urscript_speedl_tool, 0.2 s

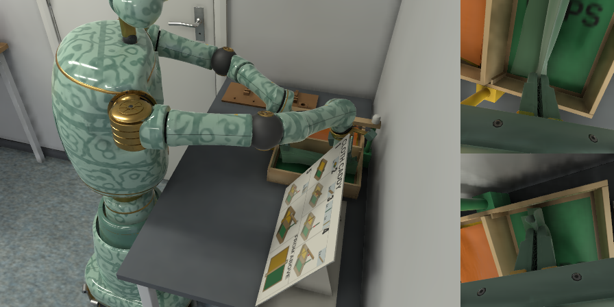R 375 886 978, 32 94 12, -27 21 -94, 3. L 184 885 1035, 19 97 17, -27 21 -94, 3. Base. Camera 971, 0 66 75, 100 0 0

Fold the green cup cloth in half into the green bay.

speedl(in_tool([-0.021, 0.096, 0.073, -0.39, 0.00, -0.12]), a=5) # right
rq_move(242) # right
speedl(in_tool([-0.009, 0.094, 0.077, -0.44, 0.01, -0.07]), a=5) # left
rq_move(244) # left
set_base([0.000, 0.000, 0.00])
